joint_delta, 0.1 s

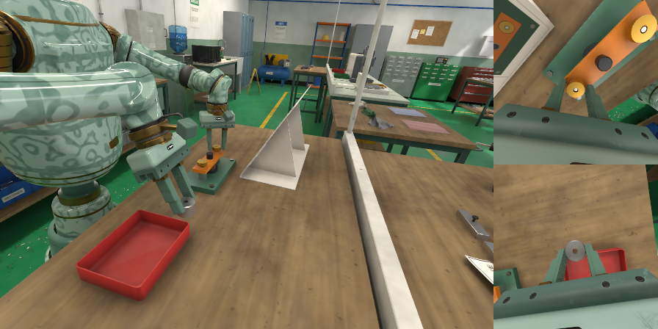R joints 77 76 -79 128 -148 95 42, 434 -353 142, 36 -12 -92, -28 -96 1, 34. L joints 73 18 -76 91 109 -120 -147, 470 53 84, -1 0 -100, -97 -24 1, 37. Torso joints 355. Base. Camera 523 -742 425, 6 89 -46, 100 -4 6

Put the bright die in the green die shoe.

R501500500501500501500466 L515506479501502527673486 B500500500
